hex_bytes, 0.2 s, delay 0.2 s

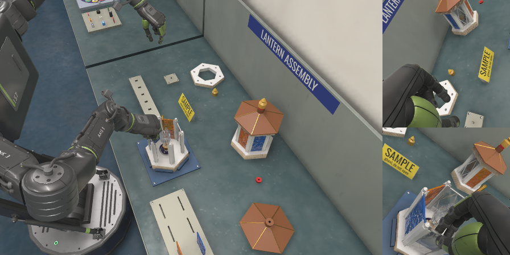R -144 808 581, -1 100 6, 92 -2 40, 0, tips 16 40 124, 24 53 125, 6 53 125, -10 43 56, -22 42 51. L -146 720 994, 0 100 0, -91 0 41, 12, tips 15 -27 125, 15 -66 125, 6 -43 74, -10 -40 66, -22 -39 59. Base. Camera 1731, 0 80 61, 100 0 0

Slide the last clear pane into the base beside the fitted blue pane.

8027FD805800800800FEA8008008008008008008008008008008008008008008008038057FD800800800DFD800800800800800800800800800800800800800800800800800800
